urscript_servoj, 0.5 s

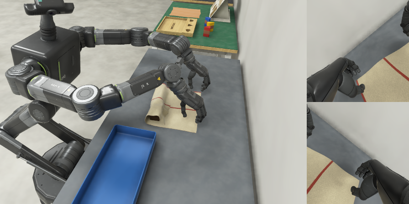R joints 100 17 -79 60 60 -73 44, 715 -106 54, 0 0 -100, 100 -2 0, 36, tips 15 21 124, 21 72 125, 4 72 126, -13 73 121, -27 74 110. L joints 100 18 -78 59 61 -72 41, 717 114 54, 0 0 -100, -100 2 0, 36, tips 15 -21 124, 21 -73 125, 4 -73 125, -12 -73 122, -27 -75 109. Torso joints 193. Base. Camera 723 -878 690, -17 78 -60, 97 24 3
servoj([1.7458, 0.3052, -1.3772, 1.0414, 1.0416, -1.2779, 0.7734]) # right
rq_move(158) # right
set_thumb([0.015, 0.021, 0.124]) # right
set_index([0.021, 0.072, 0.125]) # right
set_middle([0.004, 0.072, 0.126]) # right
set_ring([-0.013, 0.073, 0.121]) # right
set_little([-0.027, 0.074, 0.110]) # right
servoj([1.7388, 0.3202, -1.3605, 1.0296, 1.0624, -1.2597, 0.7072]) # left
rq_move(159) # left
set_thumb([0.015, -0.021, 0.124]) # left
set_index([0.021, -0.073, 0.125]) # left
set_middle([0.004, -0.073, 0.125]) # left
set_ring([-0.012, -0.073, 0.122]) # left
set_little([-0.027, -0.075, 0.109]) # left
set_torso([0.193])
set_base([0.000, 0.000, 0.0000])

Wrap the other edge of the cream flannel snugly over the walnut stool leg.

servoj([1.6763, 0.3228, -1.3872, 1.0717, 0.9993, -1.2248, 0.7941]) # right
set_thumb([0.015, 0.020, 0.125]) # right
set_ring([-0.012, 0.072, 0.121]) # right
set_little([-0.028, 0.075, 0.110]) # right
servoj([1.6699, 0.3436, -1.3806, 1.0943, 0.9940, -1.2209, 0.7844]) # left
set_thumb([0.015, -0.022, 0.124]) # left
set_ring([-0.013, -0.072, 0.122]) # left
set_base([0.000, 0.000, -0.0002])
